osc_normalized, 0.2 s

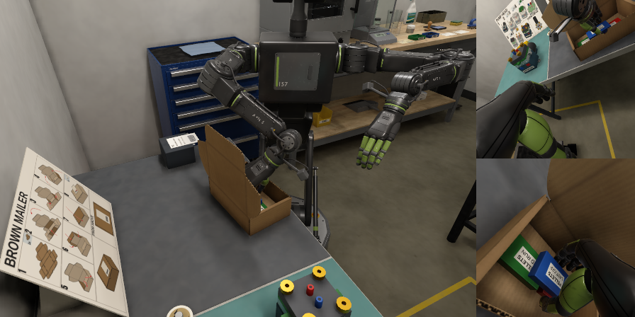R 511 -148 37, -26 -21 -94, 62 -78 1, 60, tips 15 9 124, 21 85 125, 4 85 125, -13 86 122, -28 87 109. L 438 215 157, 2 0 -100, -77 64 -1, 96, tips 15 12 123, 21 -106 124, 4 -106 125, -12 -107 122, -28 -105 102. Base. Camera 1263 -89 687, -82 -10 -56, -10 99 -3

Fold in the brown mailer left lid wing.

[-0.002, 0.001, 0.012, 0.000, 0.000, 0.000, -0.25, 0.000, 0.000, 0.000, 0.000, 0.000, 0.000, 0.000, 0.000, 0.000, 0.000, 0.000, 0.000, 0.000, 0.000, 0.000, 0.000, 0.000, 0.000, 0.000, 0.000, 0.000, -1.00, 0.000, 0.000, 0.000, 0.000, 0.000, 0.000, 0.000, 0.000, 0.000, 0.000, 0.000, 0.000, 0.000, 0.000, 0.000, 0.000, 0.000, 0.000]
